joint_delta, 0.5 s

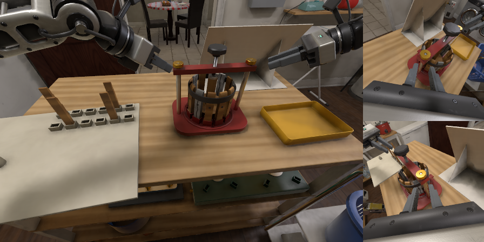R joints 113 47 -123 64 -12 62 -81, 587 -218 220, 24 81 -53, 96 -28 0, 27. L joints 101 52 -88 112 -98 50 -156, 519 96 227, 56 -52 -64, -68 -74 0, 28. Torso joints 421. Base. Head 5 44. Camera 122 8 408, 71 7 -70, 10 -100 0

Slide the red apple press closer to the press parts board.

R504499501498498503504500 L502499504497505505497500 T455 B500500500 E501500
